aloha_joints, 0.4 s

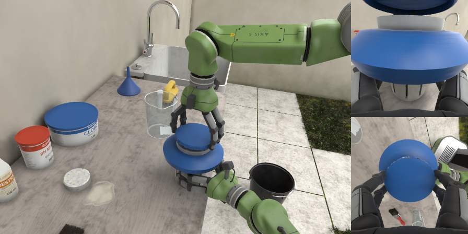R joints -39 109 -28 1 150 98 -16, 569 195 176, -1 0 -100, -91 -41 1, 97, tips 19 -55 147, 18 58 148, -18 60 147, -18 -59 147. L joints -11 -19 4 105 91 25 -13, 564 194 67, 98 17 -5, 17 -99 0, 85, tips 18 50 146, 18 -51 147, -18 -51 147, -18 50 146. Torso joints 743. Camera 99 567 608, 71 -45 -54, -51 -86 6
[-0.198, -0.340, 0.074, 1.830, 1.586, 0.430, -0.220, 0.68, 0.018, 0.050, 0.146, 0.018, -0.051, 0.147, -0.018, -0.051, 0.147, -0.018, 0.050, 0.146, -0.676, 1.894, -0.486, 0.012, 2.620, 1.717, -0.273, 0.77, 0.019, -0.055, 0.147, 0.018, 0.058, 0.148, -0.018, 0.060, 0.147, -0.018, -0.059, 0.147, 0.743]

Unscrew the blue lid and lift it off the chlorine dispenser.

[-0.197, -0.343, 0.079, 1.833, 1.598, 0.429, -0.231, 0.56, 0.018, 0.007, 0.136, 0.018, 0.012, 0.124, -0.018, 0.013, 0.124, -0.018, -0.013, 0.124, -0.676, 1.900, -0.486, 0.012, 2.616, 1.725, -0.276, 0.65, 0.019, -0.011, 0.140, 0.019, -0.007, 0.132, -0.017, -0.007, 0.132, -0.017, 0.008, 0.131, 0.742]
